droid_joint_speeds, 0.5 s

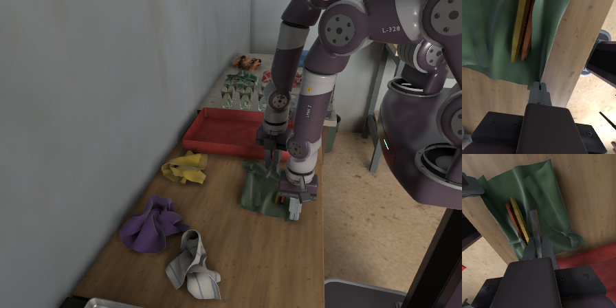R joints -19 58 -4 114 -2 11 -59, 413 -72 855, 0 -1 -100, 98 -18 0, 14. L joints -24 27 65 82 0 5 -63, 328 68 803, 0 0 -100, -100 -4 0, 2. Torso joints 769. Base. Camera 319 734 1419, 22 -81 -55, -97 -26 -2

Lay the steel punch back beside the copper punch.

[-0.19, 0.07, 0.11, 0.06, -0.06, -0.24, 0.03, 1.00, 0.00, 0.00, 0.00, 0.00, 0.00, 0.00, 0.00, 1.00, 0.000, 0.000, 0.000, 0.000]
